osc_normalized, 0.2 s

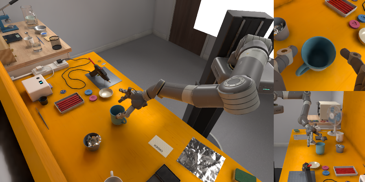R 144 -619 131, 2 -79 -62, -100 -2 0, 98, tips 0 -62 176, 30 123 158, 0 59 179, -30 122 159. Camera 801 -514 889, -73 -1 -68, -6 100 5

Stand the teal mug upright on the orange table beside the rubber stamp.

[0.004, -0.023, -0.171, 0.000, 0.000, 0.000, -0.27, 0.000, -0.006, 0.003, 0.000, 0.005, 0.001, 0.000, 0.006, 0.003, 0.000, 0.003, 0.002]
